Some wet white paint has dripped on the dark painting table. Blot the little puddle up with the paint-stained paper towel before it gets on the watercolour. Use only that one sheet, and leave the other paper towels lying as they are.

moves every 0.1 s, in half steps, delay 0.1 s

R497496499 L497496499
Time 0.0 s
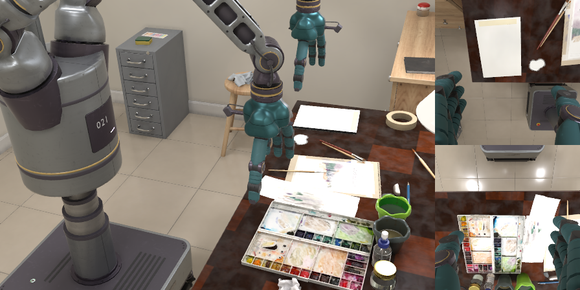C532 R527711556500600500537500593202t500381732i537616735m500616735r463616735e448544552 L576701702500600500463500407202t500620732i537383734m500383734r463383734e488544693

Li500497499r500497499
Li500483493r500483493
Li500472487r500472487
Li500462478r500462478
Li500473482r500473482
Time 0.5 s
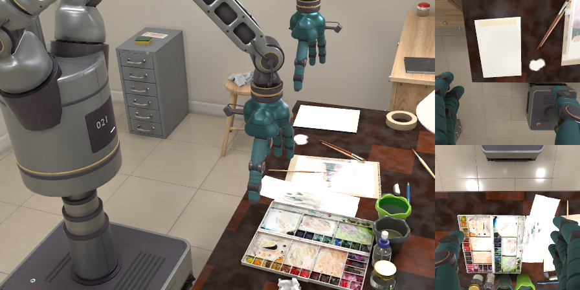C532 R527710556500600500537500593202t500381732i537616735m500616735r463616735e448544552 L576701702500600500463500407202t500620732i537362726m500383734r463362726e488544693

Li500481486r500481486
Li500490492r500490492
hold
Lt500499500m500501500
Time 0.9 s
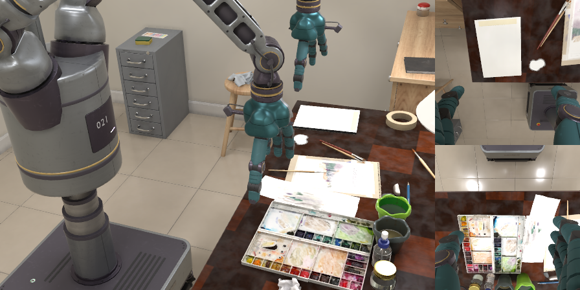C532 R527710556500600500537500593202t500381732i537616735m500616735r463616735e448544552 L576701702500600500463500407202t500620732i537337708m500383734r463337708e488544693

R494496496 L493496494t500494500m500506500
R492496492 L489498485500502500500t500488500m500512500
R486496482 L481502469500504500500t500489500m500512500
R480496474 L473506455500506500500t500490500m500511500
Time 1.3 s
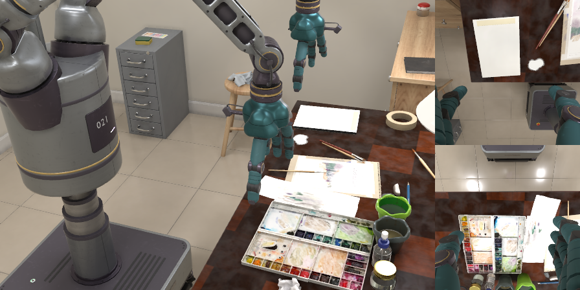C532 R526710555500600500537500593202t500381732i537616735m500616735r463616735e447543551 L575701699500600500462500407186t500609732i537338709m500395735r463338709e488543692

R474494463 L464510439t500493500m500511500
R469494457 L456512425502504499500t500494500m500511500
R463492448 L450514415500504500500t500494499m500511499
R458492440 L448516411500506500500t500493499m500511500
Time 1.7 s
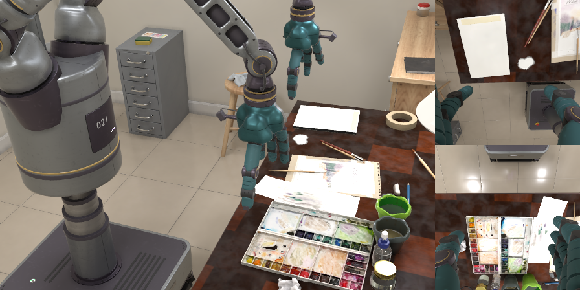C532 R521710546500600500537500593202t500381732i537616735m500616735r463616735e444541546 L567705685500600500459500409165t500601733i537338709m500408735r463338709e486539685

R452492437 L448516411500506500500t500492499m500512500
R454492437 L448518411t500492500m500513501
R454492435 L449518413500504500500t500491500m500512500
R455492434 L449518413498504501500t500491500m500512500
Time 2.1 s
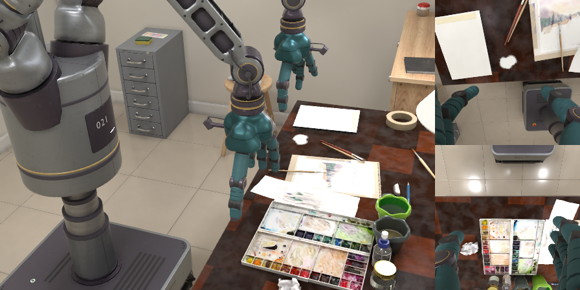C532 R512709534500600500537500593202t500381732i537616735m500616735r463616735e437537538 L557709668501600501457501410141t500592732i537339709m500423735r463339709e485536675

R454492435 L448516411499506503500t500491500m500511500
R454492435 L448516411499506503500t500491500m500512500
R454492435 L448518411500506500500t500490500m500512500
R456492436 L448518411500504500500t500489500m500512500
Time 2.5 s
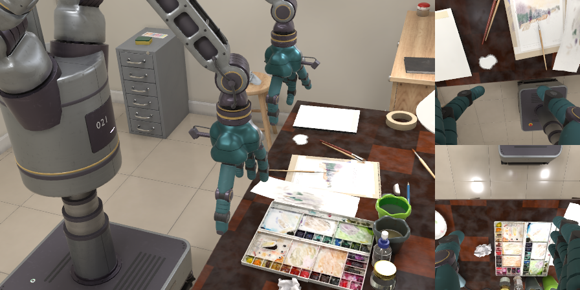C532 R504708522500600500537500593202t500381732i537616735m500616735r463616735e432536532 L549713653500600500454500411121t500584732i537339709m500435735r463339709e484535667

R454492437 L449518413500504500500t500489500m500512500e497508447
R454492437 L449518413498504501500t500490500m500512500e498512449
R456492436 L448520416498506501500t500491500m500512500e499514444
R454492437 L449520413498506501500t500489500m500512500e496516439
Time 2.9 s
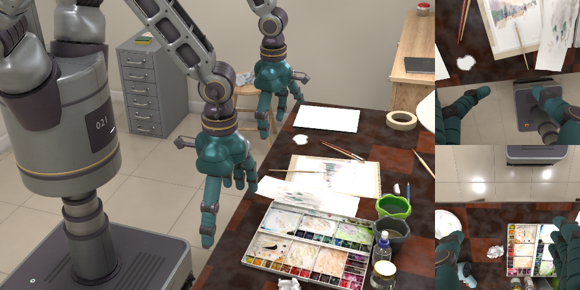C532 R496707509500600500537500593202t500381732i537616735m500616735r463616735e426534525 L539717635500600500451501413094t500572732i537339709m500449735r463339709e482535656

R454492437 L451524414t500488500m500513500
R454492437 L450530417498504501500t500488500m500506500
R456492440 L454538420498506501500t500488500m500506500
R461492447 L456544425t500488500
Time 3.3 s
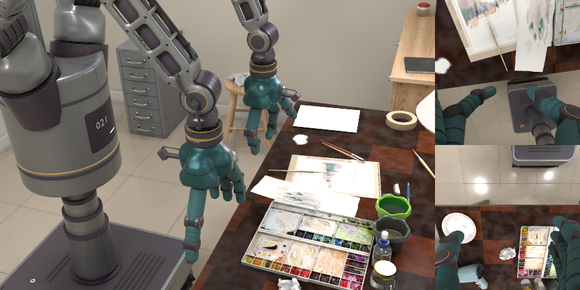C532 R487706496500600500537500593202t500381732i537616735m500616735r463616735e419533518 L529723618500600500448500414070t500559732i537339709m500461735r463339709e480538642

R467494457 L462546435500504500500t500488500m500503500
R475494465 L468542448499506498500t500488500
R480494474 L477532464497506499500t500488500m500501500
R487494484 L483522475497504499500t500497499i500498498m500506498r500498498
